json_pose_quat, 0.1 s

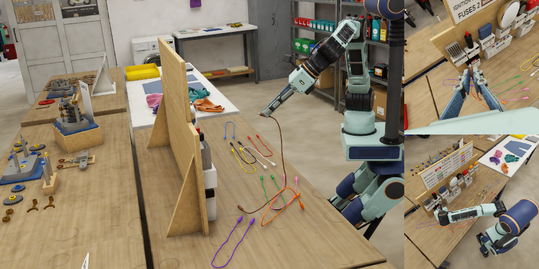R 391 498 408, 73 1 -69, 1 -100 0, 10. Base. Camera 286 1905 855, 22 -91 -34, -97 -20 -10
{"arm": {"position": [0.391, 0.498, 0.408], "rotation": [0.005, -0.918, -0.006, -0.397], "gripper": 0.010}, "base": [0.000, 0.000, 0.000]}

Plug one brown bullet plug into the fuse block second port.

{"arm": {"position": [0.415, 0.496, 0.456], "rotation": [0.018, -0.906, -0.034, -0.421], "gripper": 0.000}}
